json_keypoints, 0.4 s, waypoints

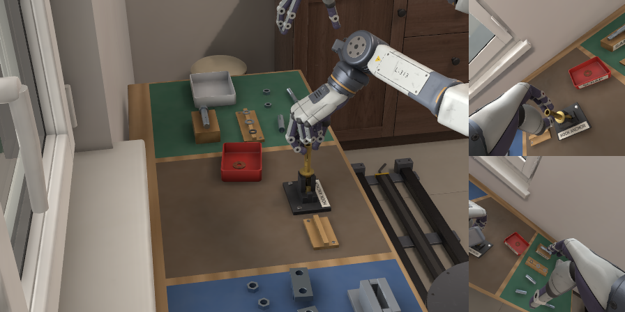R 559 -132 292, 0 0 -100, 100 0 0, 96, tips 15 -12 123, 21 106 124, 4 106 125, -13 107 122, -28 104 102. L 613 103 133, 0 0 -100, -100 -8 0, 11, tips 15 -34 124, 24 -59 126, 6 -61 125, -10 -41 58, -22 -41 52. Camera 910 1275 867, -10 -84 -53, -99 14 -3
{"right": {"points": [559.6, -131.9, 412.0, 501.4, -131.8, 292.1, 617.4, -131.9, 291.9], "thumb": [14.9, -12.0, 123.1], "index": [21.1, 105.6, 124.2], "middle": [3.9, 106.3, 125.3], "ring": [-12.6, 106.7, 121.6], "little": [-28.1, 104.4, 102.2]}, "left": {"points": [613.4, 103.1, 253.0, 597.7, 101.3, 133.0, 628.8, 103.8, 132.9], "thumb": [14.9, -34.0, 124.0], "index": [24.2, -59.2, 125.6], "middle": [6.1, -61.0, 125.1], "ring": [-10.0, -40.8, 58.2], "little": [-21.6, -41.0, 52.4]}}

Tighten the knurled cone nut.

{"right": {"points": [559.5, -131.8, 412.6, 501.4, -131.7, 292.6, 617.4, -131.8, 292.6]}, "left": {"points": [613.2, 103.2, 253.8, 603.5, 102.9, 133.8, 623.4, 104.2, 133.9], "thumb": [16.4, -44.0, 121.6], "index": [22.6, -53.7, 124.0], "middle": [6.2, -56.5, 123.8], "ring": [-10.0, -40.7, 63.6], "little": [-21.2, -39.1, 57.1]}}
